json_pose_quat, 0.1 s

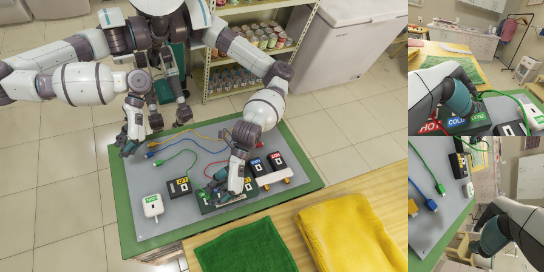R 621 -296 122, 7 -73 -68, 99 10 0, 14, tips 21 34 153, 23 82 155, 9 54 93. L 891 -45 84, 2 -68 -73, -100 4 -6, 3, tips 22 -42 153, 23 -77 155, 9 -55 81. Base. Camera 1080 -190 840, -48 24 -85, 37 93 5
{"right": {"position": [0.621, -0.296, 0.122], "rotation": [0.296, 0.614, 0.680, -0.269], "gripper": 0.014, "thumb": [0.021, 0.034, 0.153], "index": [0.023, 0.082, 0.155], "middle": [0.009, 0.054, 0.093]}, "left": {"position": [0.891, -0.045, 0.084], "rotation": [0.244, 0.636, -0.678, 0.276], "gripper": 0.003, "thumb": [0.022, -0.042, 0.153], "index": [0.023, -0.077, 0.155], "middle": [0.009, -0.055, 0.081]}, "base": [0.000, 0.000, 0.000]}

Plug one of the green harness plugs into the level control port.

{"right": {"thumb": [0.021, 0.033, 0.153], "middle": [0.009, 0.054, 0.092]}, "left": {"position": [0.891, -0.046, 0.081], "rotation": [0.251, 0.638, -0.672, 0.281], "gripper": 0.000, "thumb": [0.023, -0.046, 0.152], "index": [0.025, -0.072, 0.154], "middle": [0.009, -0.055, 0.082]}}
